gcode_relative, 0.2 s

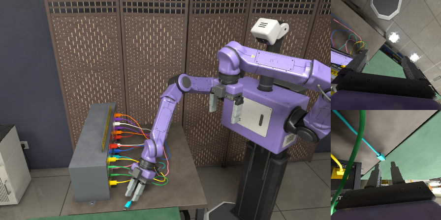R 720 -81 57, 60 15 -78, -25 97 0, 29. L 417 76 409, 0 0 -100, 0 100 0, 94. Camera 1051 575 821, -53 -71 -46, -81 59 1

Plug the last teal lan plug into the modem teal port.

T1 G91 G1 X4.4 Y-6.3 Z-19.2 A-0.3 B0.4 C-0.5 S28.7
